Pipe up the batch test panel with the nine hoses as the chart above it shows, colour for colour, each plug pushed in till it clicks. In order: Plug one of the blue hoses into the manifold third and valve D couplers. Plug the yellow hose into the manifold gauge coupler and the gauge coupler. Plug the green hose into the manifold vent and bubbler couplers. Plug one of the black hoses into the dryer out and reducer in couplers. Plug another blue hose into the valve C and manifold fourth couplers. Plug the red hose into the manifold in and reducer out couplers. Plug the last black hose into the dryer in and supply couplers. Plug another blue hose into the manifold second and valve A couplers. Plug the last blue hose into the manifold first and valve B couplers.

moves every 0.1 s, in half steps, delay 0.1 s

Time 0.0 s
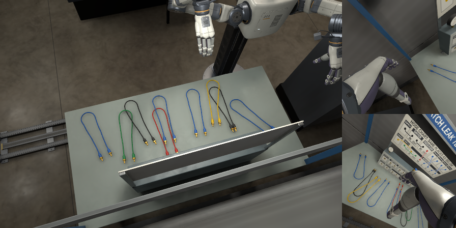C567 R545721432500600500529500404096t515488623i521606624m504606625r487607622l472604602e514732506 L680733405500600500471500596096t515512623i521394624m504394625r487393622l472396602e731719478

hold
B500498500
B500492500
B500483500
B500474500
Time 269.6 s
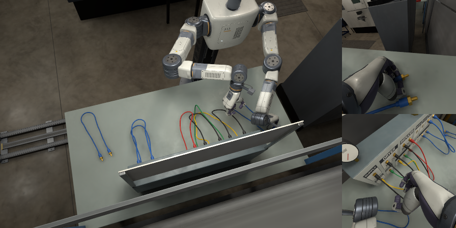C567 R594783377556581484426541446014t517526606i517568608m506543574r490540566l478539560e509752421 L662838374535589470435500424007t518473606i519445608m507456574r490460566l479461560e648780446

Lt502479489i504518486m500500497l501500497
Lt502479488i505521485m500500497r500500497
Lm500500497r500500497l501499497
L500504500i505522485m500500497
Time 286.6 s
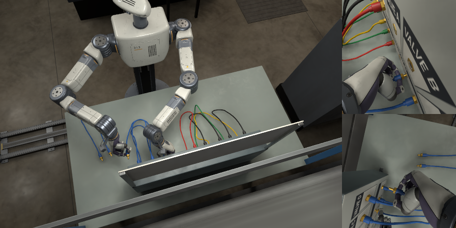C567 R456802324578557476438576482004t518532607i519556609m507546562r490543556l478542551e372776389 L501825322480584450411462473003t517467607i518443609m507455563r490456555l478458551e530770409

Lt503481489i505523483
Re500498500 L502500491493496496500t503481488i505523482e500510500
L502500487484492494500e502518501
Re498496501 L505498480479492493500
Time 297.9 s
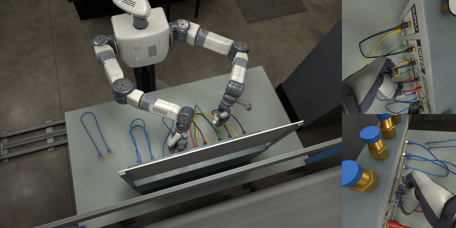C567 R521799324542577452409537481002t515534606i518558610m507546562r490543555l478542550e451755387 L564786356437542434455412486015t517474606i517432608m506456575r490460566l478461559e600771460

hold
Rt504521486i506473480
hold
hold
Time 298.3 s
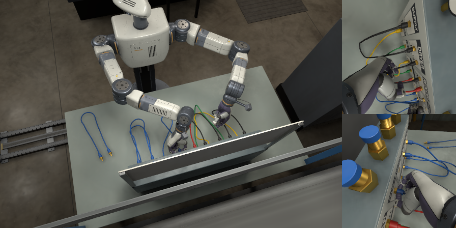C567 R521799325542577453409537480003t516534607i518557610m507546562r490543555l478542550e450755387 L564787356437542435455412486015t517474606i517432608m506456575r490460566l478461559e600771460

R498498501
hold
hold
R499500502
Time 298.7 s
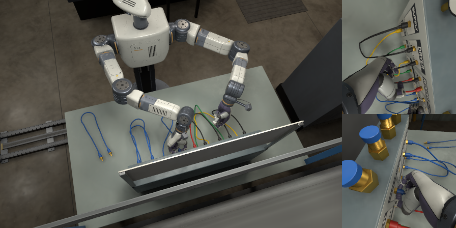C567 R521799325542578453409537480003t515534607i518557610m507546562r490543555l478542550e450755387 L564787356437542435455412486015t517474606i517432608m506456575r490460566l478461559e600771460

R500500500
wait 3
Rt505521486l500500501
Rt505518489i505478484m500499502r500499502
Rt503507495i502492492m500499505r500497503l501498503
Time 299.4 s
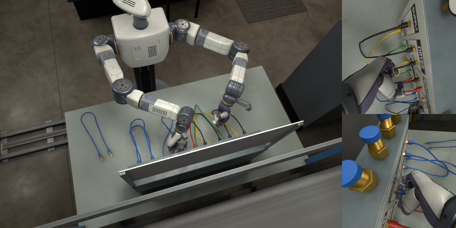C567 R521799325542578453409537481002t515534606i518557610m507546562r490543555l478542550e450755387 L564787356437542435455412486015t517474606i517432608m506456575r490460566l478461559e600771460

Rt502495499i499506497m500498509r500498508l501498505
Rt502492500i499510498m500500508r500498508l501498505
Rt501491501i498510498m500500506r500500507
R498500501i499507500r500500505
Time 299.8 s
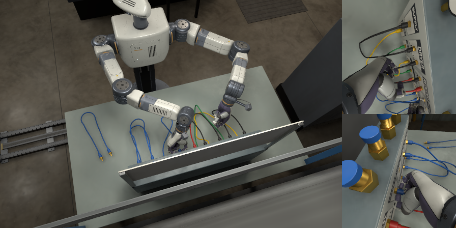C567 R521798325542578453409537481011t517528606i518564607m507544571r490540563l478540556e450755387 L564787356437542435455412486015t517474606i517432608m506456575r490460566l478461559e600771460

Rt500499500i500502500m499500503r500500502l500500502
Ri500499501m499500504
hold
Rm500500504l500500501
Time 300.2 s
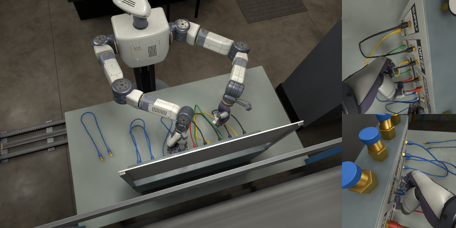C567 R521798325542577453409537481015t517526606i517568608m506544573r490540566l478540558e450755387 L564786356437542435455412486015t517474606i517432608m506456575r490460566l478461559e600771460

R485488521m500500503 L472498504504498491500
R462468550 L434496511508496477500
R430462553500496500500m500500499l501500501 L407492516512494469500
R406472542502492499500 L399490519513494467500
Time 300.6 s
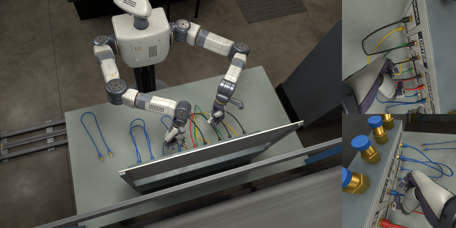C567 R516794332542577453409537480015t517526606i517568608m506543576r490540566l478540558e443752385 L555787357443551435446418482015t517474606i517432608m506456575r490460566l478461559e599769457

R396484530506490500500m500500498 L401492516513494467500
R397488526506488500500l500499501 L404494515513494467500
R398488523506488500500 L406494515513494467500e437450427
R395488526504490501500 L403492516513496467500e427422434
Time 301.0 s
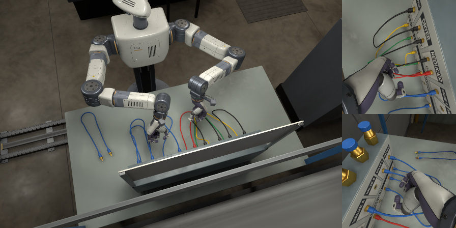C567 R494791338546578459411538474014t517526606i517568608m506543574r490540566l479539560e419748380 L535786361461569439429435472015t517474606i517432608m506456575r490460566l478461559e590761442

R393486527504490501500 L401492518513496467500e414404441
R395488526506490500500 L403494518513494467500e398398448
R397488526506490500500 L405496517514494469500e383400457
R397488526505490503500 L404494515514494469500e367404465
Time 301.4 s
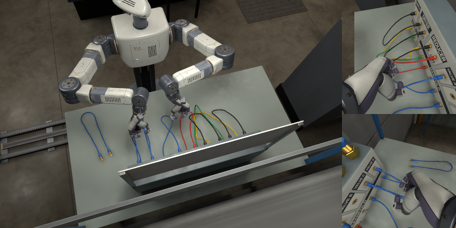C567 R472788344549580465414539469014t517526606i517568608m506543574r490540566l478539560e394747383 L515785365482581445417457464015t517474606i517432608m506456575r490460566l478461559e571743429

R397488526504490501500 L404494515512494469500e356412477
R397488526504488501500 L407496516512494469500e352432484
R399488525504490501500 L435496513508496479500e395466491
R403490524504490501500 L473498506504500491500
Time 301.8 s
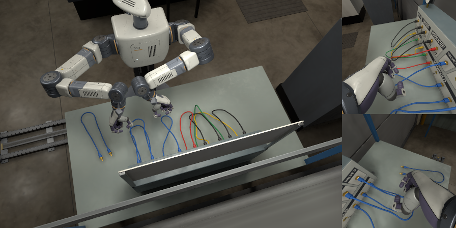C567 R452785350551581470416540464014t517526606i517568608m506543574r490540566l478539560e371749392 L498784369502587451412478458015t517474606i517432608m506456575r490460566l478461559e541724424

R436492516504492501500
R477496509
hold
hold
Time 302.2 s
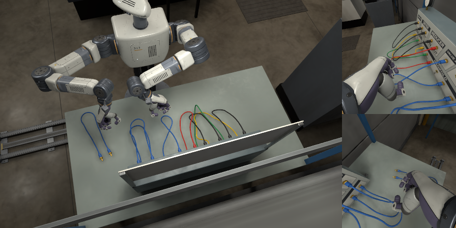C567 R438784354553581475418541460014t517526606i517568608m506543574r490540566l478539560e358753400 L495784370506588452411482457015t517474606i517432608m506456575r490460566l478461559e535723423

hold
hold
L500500500
R499500498 L499500498
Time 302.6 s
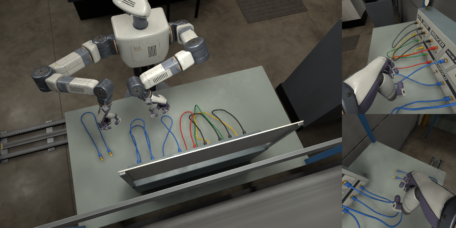C567 R438784354552581475418541460014t517526606i517568608m506543574r490540566l478539560e358753400 L494784369505588452411482458015t517474606i517432608m506456575r490460566l478461559e536723423

hold
L498500501
hold
hold
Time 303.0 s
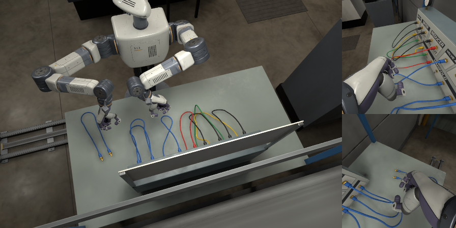C567 R438784353552582475418541460014t517526606i517568608m506543574r490540566l478539560e358753400 L494784369505588452411482458015t517474606i517432608m506456575r490460566l478461559e535723423

B500499500
B500493500
B500482501
B500470501
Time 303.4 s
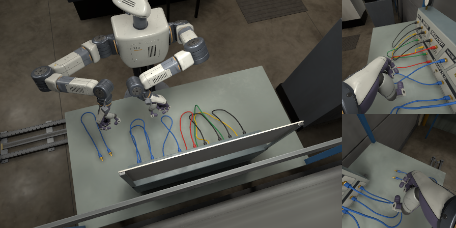C567 R437784353552582475418540460014t517526606i517568608m506543574r490540566l478539560e357753400 L493784369505588452411482458015t517474606i517432608m506456575r490460566l478461559e534723423

B500460501
B500452501
R496500499 B500445501
B501440502
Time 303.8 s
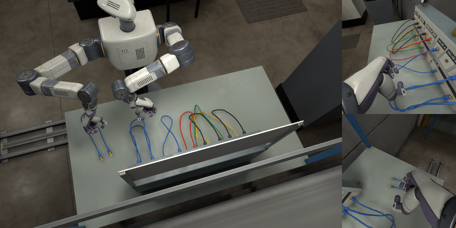C567 R419784348552582475418541460014t517526606i517568608m506543574r490540566l478539560e342753395 L475784364505588452411482457015t517474606i517432608m506456575r490460566l478461559e519723419

B501437502
B499435502
B499435502
B500438502
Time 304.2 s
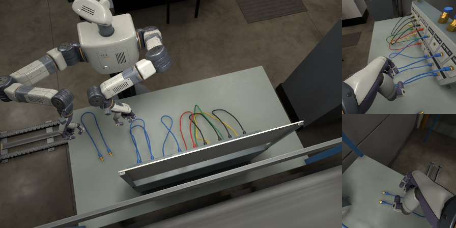C567 R393784339553582476418541460014t517526606i517568608m506543574r490540566l478539560e315753387 L449784356506588452412482457015t517474606i517432608m506456575r490460566l478461559e493723411

B500442501
B500448501
B500456501
B500466501
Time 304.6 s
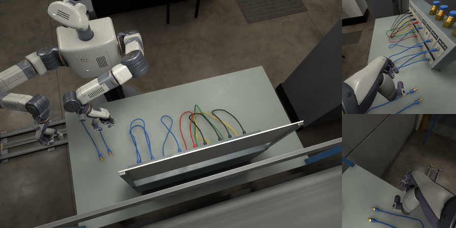C567 R369784332553581476418541459014t517526606i517568608m506543574r490540566l478539560e291753379 L425784349506588452412483456015t517474606i517432608m506456575r490460566l478461559e468723404

B500476501
B500487501
hold
hold
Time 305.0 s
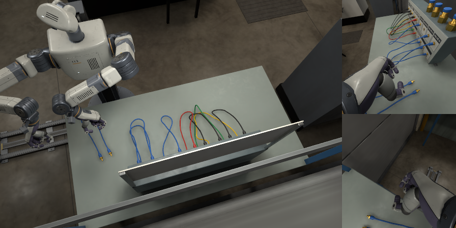C567 R361784329553581476419541459014t517526606i517568608m506543574r490540566l478539560e280753375 L417784346506588452412483456015t517474606i517432608m506456575r490460566l478461559e457723401

hold
hold
hold
hold
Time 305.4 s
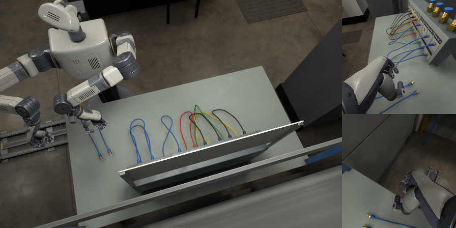C567 R362784330553582476418541459014t517526606i517568608m506543574r490540566l478539560e281753375 L418784347506588452412482456015t517474606i517432608m506456575r490460566l478461559e458723401

hold
hold
hold
hold
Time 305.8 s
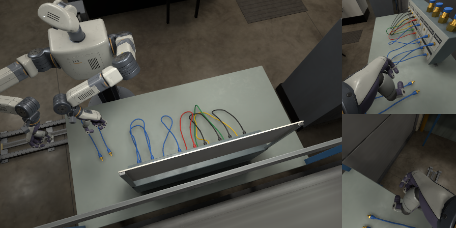C567 R362784330553582476418541459014t517526606i517568608m506543574r490540566l478539560e281753375 L418784347506588452412482456015t517474606i517432608m506456575r490460566l478461559e458723401

L501538487503496495500e499544473
L503576474505494490500e493592448
L503596466507492488500e488616443
L503596466507492488500e480612454
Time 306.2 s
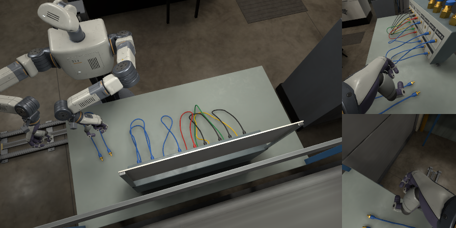C567 R361784330553582476418541459014t517526606i517568608m506543574r490540566l478539560e281753375 L418794343512589455413488453015t517474606i517432608m506456575r490460566l478461559e457732396

L502594470507492488500e470592467
L500592473505492488500e466582476
L500592479504494491500e470578482
L502590485502498493500e480576487
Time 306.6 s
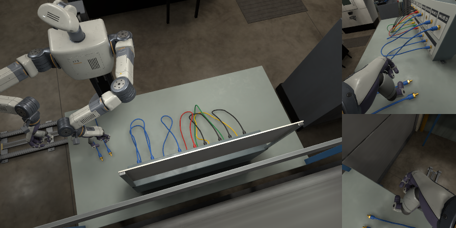C567 R361784330553582476418541459014t517526606i517568608m506543574r490540566l478539560e281753375 L419814337522589461415498447015t517474606i517432608m506456575r490460566l478461559e451754388

L502578491e487566491
Re502500499 L501556498e497552497
L501530502500500500500
hold
